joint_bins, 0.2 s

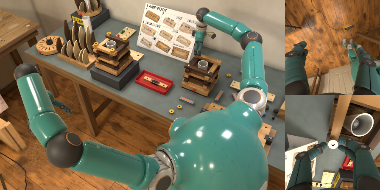R joints 101 72 -86 61 105 -91 -120, 559 -436 187, 0 0 -100, -65 76 0, 29, tips 0 -24 146, 12 23 146, -12 23 147. L joints -6 137 19 77 136 -95 93, 401 457 359, 0 -1 -100, 0 -100 1, 126, tips 0 75 145, 12 -74 147, -12 -74 147. Torso joints 472. Base. Camera -316 449 1112, 60 -34 -73, -53 -84 -5

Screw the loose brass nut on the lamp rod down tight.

124 126 136 125 123 123 55 45 128 133 128 128 125 129 128 124 128 128 128 128 128 128 128 128 255 128 128 128 128 128 128 128 128 128 128 128 128 128
